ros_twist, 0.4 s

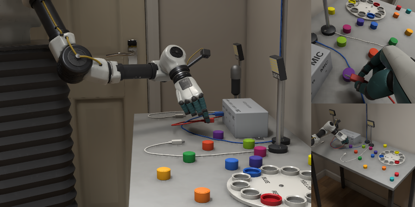R 399 -589 881, 35 -20 -92, -48 -88 0, 2, tips 15 34 124, 16 56 126, 6 45 63, -10 43 56, -22 42 51. Base. Camera -395 -1654 1202, 49 85 -20, 86 -51 -3

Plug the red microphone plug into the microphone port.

twist: {linear: {x: 0.018, y: -0.010, z: -0.023}, angular: {x: 0.00, y: 0.00, z: 0.00}}
gripper: {position: 0.000}
thumb: {thumb_x: 0.000, thumb_y: -0.001, thumb_z: 0.002}
index: {index_x: 0.000, index_y: 0.002, index_z: 0.002}
middle: {middle_x: 0.000, middle_y: 0.000, middle_z: 0.000}
ring: {ring_x: 0.000, ring_y: 0.000, ring_z: 0.000}
little: {little_x: 0.000, little_y: 0.000, little_z: 0.000}
cmd_vel: {linear: {x: 0.000, y: 0.000}, angular: {z: 0.000}}
